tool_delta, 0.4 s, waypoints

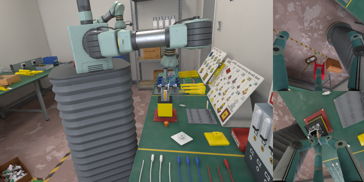R 158 302 891, -2 99 13, 37 13 -92, 2, tips 0 -8 146, 10 6 147, -7 4 145. L -126 100 1397, 0 100 0, 76 0 -65, 142, tips 0 82 147, 71 -41 147, -71 -41 147. Base. Camera 532, -3 37 93, 100 8 0

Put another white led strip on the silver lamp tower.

R500500500498504494498t500505497i491492494m507500497 L500500500500500501500 B500500500
